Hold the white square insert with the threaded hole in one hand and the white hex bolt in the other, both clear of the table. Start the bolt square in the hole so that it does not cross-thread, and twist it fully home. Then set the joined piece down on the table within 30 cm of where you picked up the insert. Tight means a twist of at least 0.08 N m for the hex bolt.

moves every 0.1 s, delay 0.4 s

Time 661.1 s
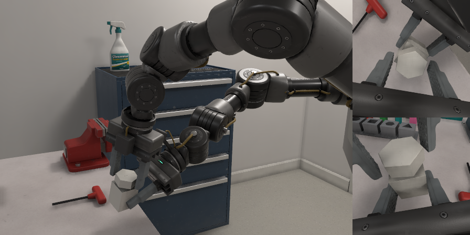C515 R468591420424539449437473573043e556544505 L471580418478596516585527455057e531493366

L501500500513446491500
L500499500513446492500e495511494
L500500500512446491500
L500500500512446491500
L501500501513446491500e496510496
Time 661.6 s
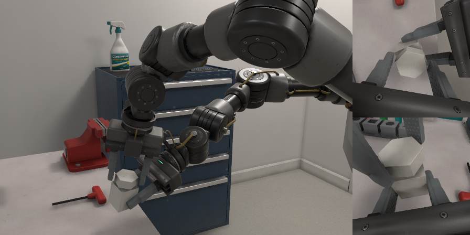C515 R468591420424539449437473573043e556544505 L471580418478596516594517528057e530497363

L501499500513446492500
L500500500513445491500
L500500500512446491500e495511498
L500500500512446491500e497506499
L500500500512446491500
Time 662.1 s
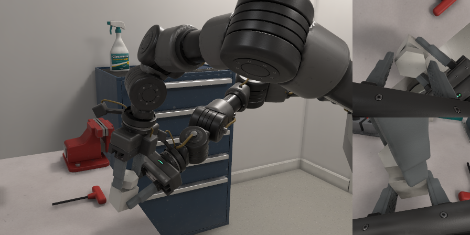C515 R468591420424539449437473573043e556544504 L471579418477596516537493593057e528502362

L501499501513447491500
L501500501513446491500e501498500
L500500500513446491500
L500499500512446491500
L500500500512445491500e500501500
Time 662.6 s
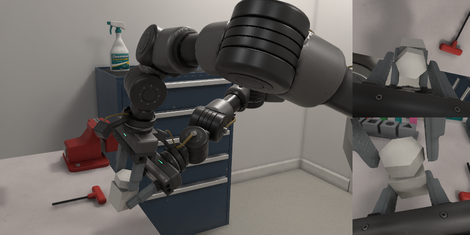C515 R468591420424539449437473573043e556544504 L471579418477596516432473568057e526506360

L500500500513446491500
L501499501512449492500e502497500
L501500500507469495500
L501500500503489498500
L500500500
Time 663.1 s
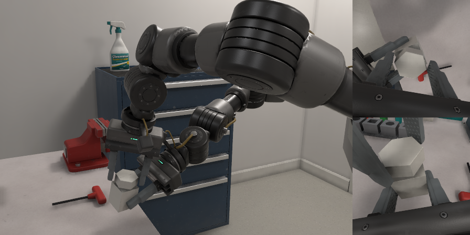C515 R468591420424539449437473573043e556544504 L471580418477596516406482472057e526506360

L500499500500500500484
hold
hold
L500500500500500500496
L500500500499504501500
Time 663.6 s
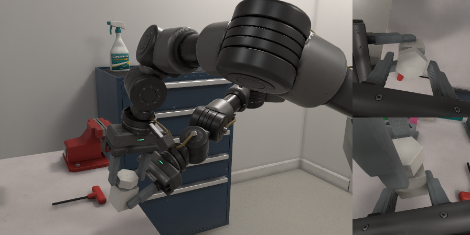C515 R468591420424539449437473573043e556544505 L471580418478596516417490446057e526505360

L500500500494523504500
L500500500490543507500
L500500501488552509500
L500500500487553509500
L500500500487554509500e503492504
